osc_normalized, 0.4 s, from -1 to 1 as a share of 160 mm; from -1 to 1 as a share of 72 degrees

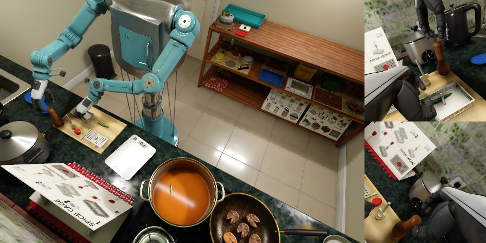R 542 -238 1029, 0 0 -100, 98 19 0, 43, tips 15 18 124, 23 76 125, 7 76 125. L 446 -147 922, 4 -36 -93, -100 -5 -2, 12, tips 18 -28 107, 18 -66 108, 6 -44 74. Base. Camera 828 612 1841, -55 -23 -80, -49 87 9

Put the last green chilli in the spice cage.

[0.000, 0.000, 0.000, 0.000, 0.000, 0.000, 0.09, 0.000, 0.000, 0.000, 0.000, 0.000, 0.000, 0.000, 0.000, 0.000, -0.089, 0.499, 0.030, -0.113, -0.005, 0.041, 0.76, 0.000, 0.000, 0.000, 0.000, 0.000, 0.000, 0.000, 0.000, 0.000, 0.000, 0.000, 0.000]
